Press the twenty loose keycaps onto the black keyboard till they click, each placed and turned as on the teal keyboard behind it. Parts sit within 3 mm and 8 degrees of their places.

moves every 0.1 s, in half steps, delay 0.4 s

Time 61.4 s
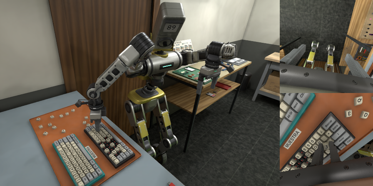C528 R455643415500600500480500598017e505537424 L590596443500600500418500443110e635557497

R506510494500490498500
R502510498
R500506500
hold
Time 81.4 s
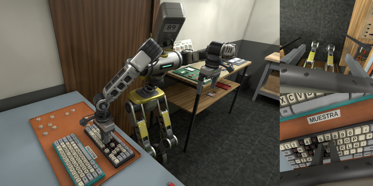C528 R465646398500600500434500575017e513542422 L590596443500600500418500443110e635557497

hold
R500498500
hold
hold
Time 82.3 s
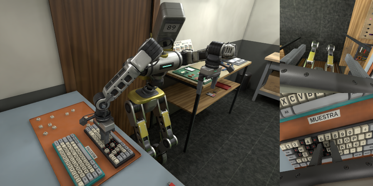C528 R465645398500600500435500576022e513542422 L590596443500600500418500443110e635557497

R498506500
R500512500
R500520500
R500526500
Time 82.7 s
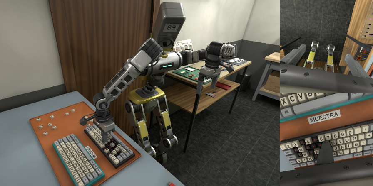C528 R465645398500600500435500576000e513542422 L590596443500600500418500443110e635557497

R500528500
R500524502
R500506502
R500490502
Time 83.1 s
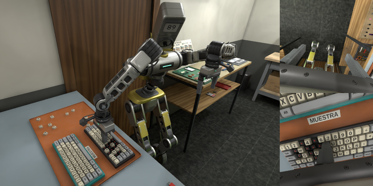C528 R465646398500600499435500576000e513542422 L591596443500600500418500443110e635557497

R500486502
hold
hold
R500500498
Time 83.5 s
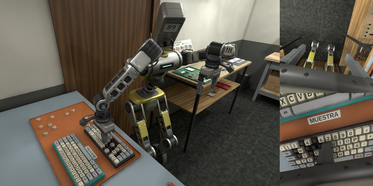C528 R465646398500600500435500576000e513543422 L590596442500600500418500443110e635557497

hold
hold
R490492501500496500525
R476486505500494500500
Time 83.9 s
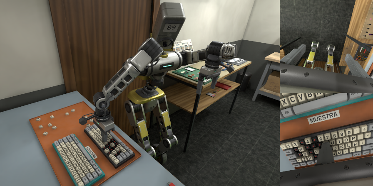C528 R465644398500600500435500576000e513542423 L590596443500600500418500443110e635557497

R445488511500486500500
R413492518500480500500
R391496524500474500500
R380498526500472500500
R376500528500470500500
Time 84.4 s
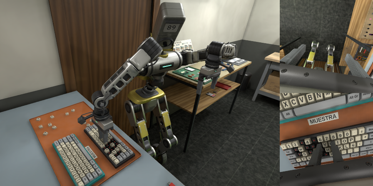C528 R463642398500600500433500574025e512541423 L590596443500600500418500443110e635557497

R374500528500470502500
R376500528500470502500
R377502526500470502500
R377504526498470500500
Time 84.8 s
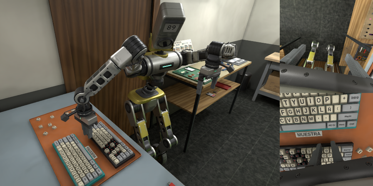C528 R445641402500600500422500563025e494540420 L590596443500600500418500443110e635557497

R377506526498472500500
R387512524500474502500
R401516521500476502500
R431522514500484502500
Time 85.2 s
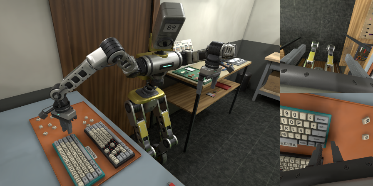C528 R418641408500600500410500544025e472544421 L590596443500600500418500443110e635557497

R462526508500492502500
R486516501500496502500
hold
R500500500
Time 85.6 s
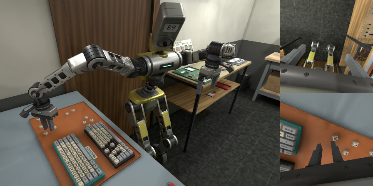C528 R391643414501600500403500523025e452553426 L590596443500600500418500443110e635557497

hold
R500502500
R500516498
R498528498
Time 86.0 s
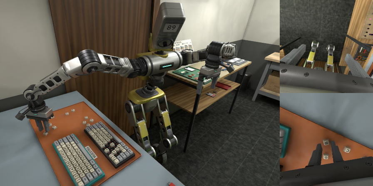C528 R386647415500600500402500519025e448557427 L590596443500600500418500443110e635557497

R498528500
R500518500
hold
hold
hold
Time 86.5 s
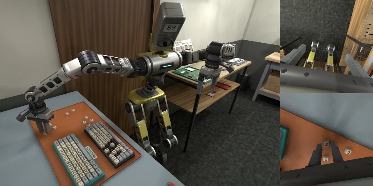C528 R385650415500600500402500519025e447559427 L590596443500600500418500443110e635557497

R500500500500502500487
hold
hold
hold
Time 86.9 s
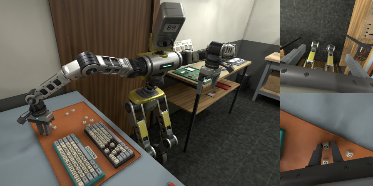C528 R385652415500600500402500519025e446560427 L590596443500600500418500443110e635557497

R500500500500500500493
R500500500500500500504
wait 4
R500484500
R502470498
R510468499500506500500
R524476497500516498500
R552482493500538498500
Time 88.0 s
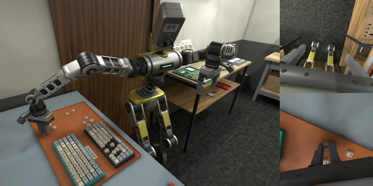C528 R385652415500600500402500520017e446560427 L590596443500600500418500443110e635557497

R581482488500558500500
R603484487500574500500
R613488486500582500500
R617494486502586498500
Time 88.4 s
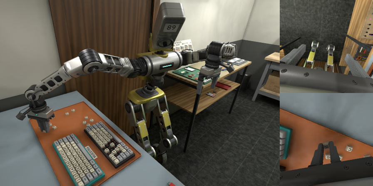C528 R388646415500600500403500525017e449556426 L590596443500600500418500443110e635557497

R617498484500586498500
R617500484500586498500
R617500484500586498500
R617500484500586498500
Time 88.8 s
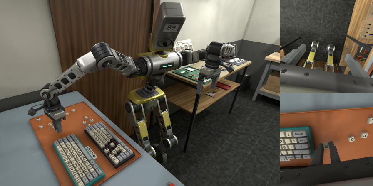C528 R408643412499600499428500569017e467548420 L590596443500600500418500443110e635557497

R617500484500586498500e614502510
R617500486500586498500e613506518
R615500486500586498500e613512526
R607502486500580498500e605516531
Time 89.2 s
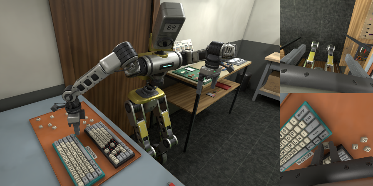C528 R433643408499600500483500598017e491545416 L590596443500600500418500443110e635557497

R595504487502570498500e586518533
R565504491502548498500
R536506496500528498500
R514510497
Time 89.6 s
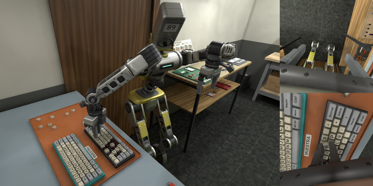C528 R455643406499600500537501593017e516547420 L590596443500600500418500443110e635557497

R504510498
R500506500500500500500
R498502500
hold
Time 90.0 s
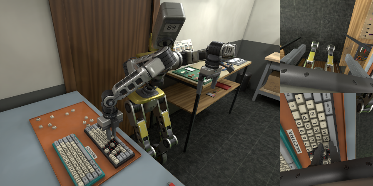C528 R473644403500600500574500567017e529550425 L590596443500600500418500443110e635557497

hold
R500500500500500500510
R500500500500500500505
hold
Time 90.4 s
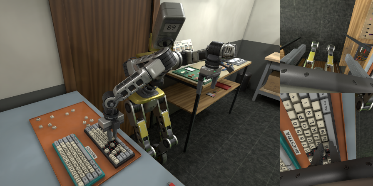C528 R473646403500600500575500566017e529551425 L590596443500600500418500443110e635557497

hold
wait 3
R500496500
R498494502
R498494502
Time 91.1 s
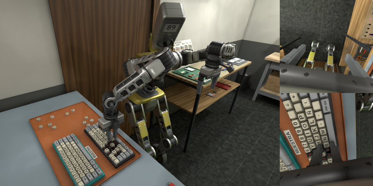C528 R473646403500600500575500566022e529551424 L590596443500600500418500443110e635557497

R500498500
hold
hold
R500500500500500500478
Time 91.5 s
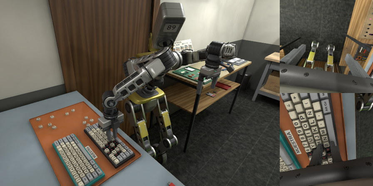C528 R473645403500600500575500566022e529551425 L590596443500600500418500443110e635557497

hold
R500502500
hold
R500502500
R500506500
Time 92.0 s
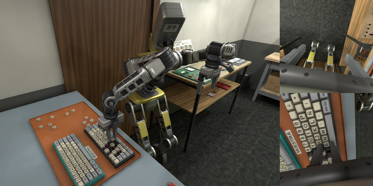C528 R473645403500600500575500566007e529551425 L590596443500600500418500443110e635557497

R500512500
R500518500
R500528500
R500530500
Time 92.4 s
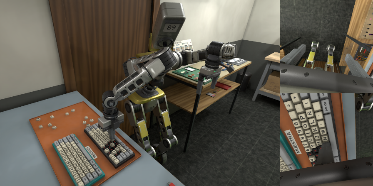C528 R473645403500600500575500566000e529551425 L590596443500600500418500443110e635557497

R500524500
R500508500
R500490500
R500486500
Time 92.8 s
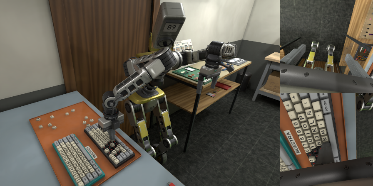C528 R473646403500600499575500566000e529551424 L591596443500600500418500443110e635557497

hold
hold
hold
R490494503500498500525
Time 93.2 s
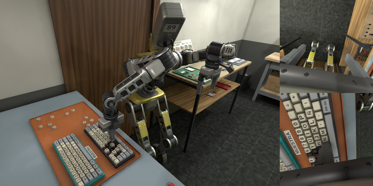C528 R473645403500600500575500566000e530551425 L590596442500600500418500443110e635557497

R474486509500496500500
R441486517500492500500
R413492525500488500500
R388496530500484500500e402488463
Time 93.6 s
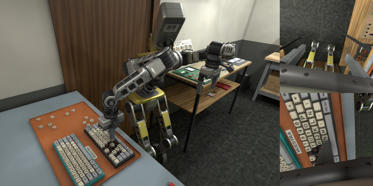C528 R473644403500600500575500566000e530551425 L590596442500600500418500443110e635557497

R376498536500482500500e386492464
R372500537500482502500e381498472
R372500537500482502500
R372500537500482502500
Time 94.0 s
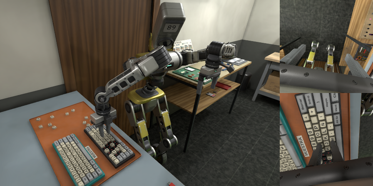C528 R462642407500600500571500570025e521549421 L590596443500600500418500443110e635557497

R372502537500482500500
R374504538500482500500
R374506538500482502500
R384510534500484502500
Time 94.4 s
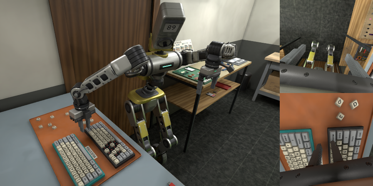C528 R435641414500600500561500579025e496548415 L590596443500600500418500443110e635557497

R398516529500486502500
R429522518498490502500
R461526510
R486516503500498502500
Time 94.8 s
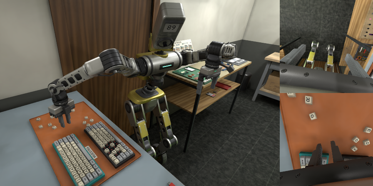C528 R408642423501600500550499587025e471553416 L590596443500600500418500443110e635557497

R496506500
R500500498500500500500
hold
hold
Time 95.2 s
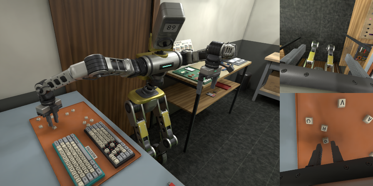C528 R392646428500600500543500590025e456560420 L590596443500600500418500443110e635557497

R500516500500502500500
R500530500
R500528500500502500500
R500518500
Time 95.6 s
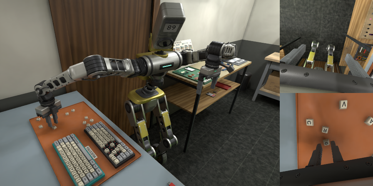C528 R391647427500600500543500590025e455560420 L590596443500600500418500443110e635557497

hold
hold
hold
R500500500500500500487
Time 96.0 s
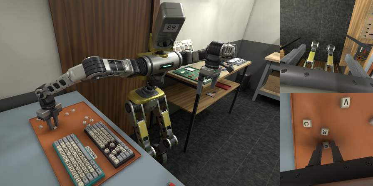C528 R391652427500600500544500590025e454562420 L590596443500600500418500443110e635557497

hold
hold
hold
R500500500500500500493
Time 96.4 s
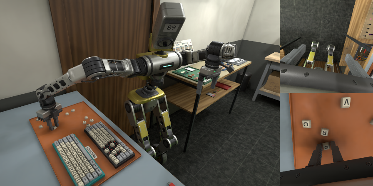C528 R391652428500600500544500590025e454562421 L590596443500600500418500443110e635557497

R500500500500500500504
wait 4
R500484500
R502468500
R506468496500494500500
R516476493500484500500
R537482488500464500500
R557482479500444500500
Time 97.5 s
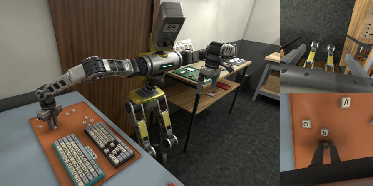C528 R391651428500600500544500590017e454562420 L590596443500600500418500443110e635557497

R573484474500428500500
R580488470500420500500
R584494470500418500500
R584498470500418500500
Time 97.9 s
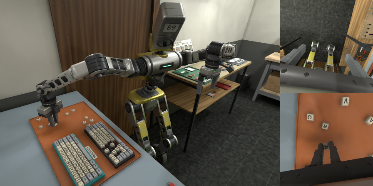C528 R394646427500600500536500593017e459558419 L590596443500600500418500443110e635557497

R584500470500418500500e547454514
R584500470500418500500e543456518
R582498470500418500500
R582498470500418500500
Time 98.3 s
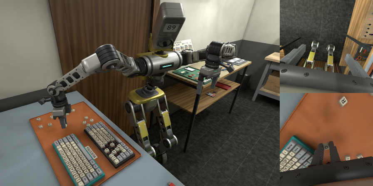C528 R411643420500600500476500597017e471548419 L590596443500600500418500443110e635557497

R584500470500418498500
R584500470500418498500
R582500468500418500500
R584500470500418500500
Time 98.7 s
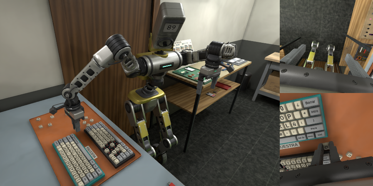C528 R429643414499600500425500566017e482539422 L590596443500600500418500443110e635557497

R584500470500420500500
R582500470500420500500
R576502472500426500500
R567504475500434498500
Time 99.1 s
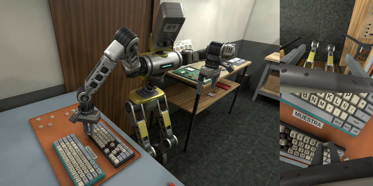C528 R445643408500600500402500518017e489533426 L590596443500600500418500443110e635557497

R547504484500454498500
R524506491500476500500
R510508497500490500500
R502510498
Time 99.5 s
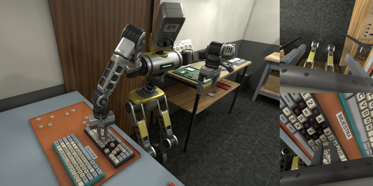C528 R464643401499600500412499453017e496530429 L590596443500600500418500443110e635557497

R500508500
hold
hold
hold
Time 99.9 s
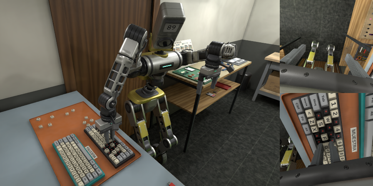C528 R471645398500600500425500434017e497530429 L590596443500600500418500443110e635557497

R498500500500502500510
R498500500500502500505
R500500500500500500500
hold
hold
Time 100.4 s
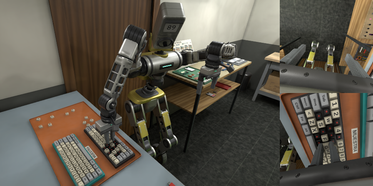C528 R471646398500600500425500434017e497530428 L590596443500600500418500443110e635557497

hold
hold
hold
R500498500
R500494500
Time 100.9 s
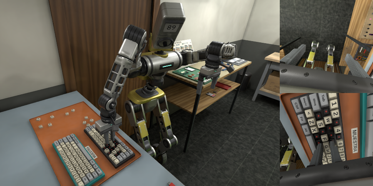C528 R471646398500600500425500434022e497530428 L590596443500600500418500443110e635557497

R500494500
R500496500
hold
hold
hold
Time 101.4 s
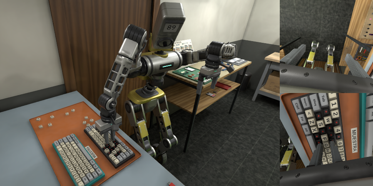C528 R471645398500600500425500434022e497530429 L590596443500600500418500443110e635557497

R500502500500500500478
hold
hold
hold
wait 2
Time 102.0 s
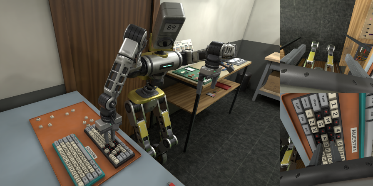C528 R471645398500600500425500434022e497530429 L590596443500600500418500443110e635557497

R500504500
R500508500
R500516500
R500522500
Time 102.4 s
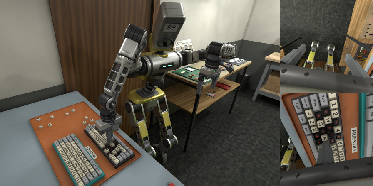C528 R471645398500600500425500434000e497530429 L590596443500600500418500443110e635557497

R500528500
hold
R500516500
R500496500
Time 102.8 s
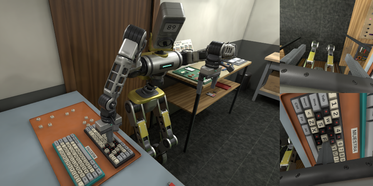C528 R471646398500600500425500434000e497530428 L590596443500600500418500443110e635557497

R500486500
R500486500
hold
hold
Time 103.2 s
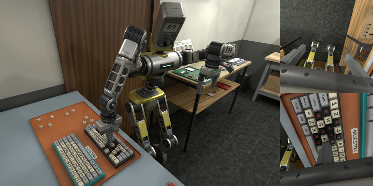C528 R471646398500600500425500434000e496531428 L591596443500600500418500443110e635557497

hold
R490492505500502500525
R473486511500504500500
R441488523500510500500
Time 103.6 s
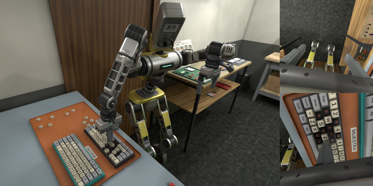C528 R471644398500600500425500434000e497529429 L590596443500600500418500443110e635557497

R412492535500516500500
R387496546500520500500
R377498552500524500500
R373500553500524500500
